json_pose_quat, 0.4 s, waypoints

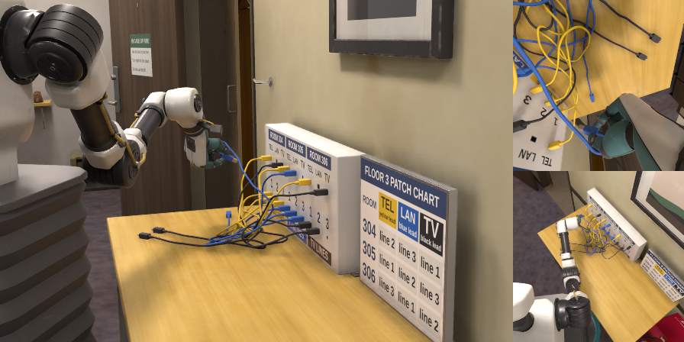R 699 -213 189, 90 -36 -25, -8 42 -90, 1, tips 17 36 124, 16 58 125, 6 45 63, -10 43 56, -22 42 51. Base. Camera -1001 -778 496, 94 27 -19, 27 -96 -2
{"arm": {"position": [0.699, -0.213, 0.189], "rotation": [0.428, -0.315, 0.726, -0.437], "gripper": 0.001, "thumb": [0.017, 0.036, 0.124], "index": [0.016, 0.058, 0.125], "middle": [0.006, 0.045, 0.063], "ring": [-0.010, 0.043, 0.056], "little": [-0.022, 0.042, 0.051]}, "base": [0.000, 0.000, 0.000]}

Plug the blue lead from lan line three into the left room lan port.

{"arm": {"position": [0.705, -0.225, 0.183], "rotation": [0.405, -0.375, 0.659, -0.512], "gripper": 0.000, "thumb": [0.017, 0.053, 0.118], "index": [0.019, 0.041, 0.118], "middle": [0.007, 0.044, 0.063], "ring": [-0.010, 0.043, 0.055], "little": [-0.021, 0.042, 0.051]}}
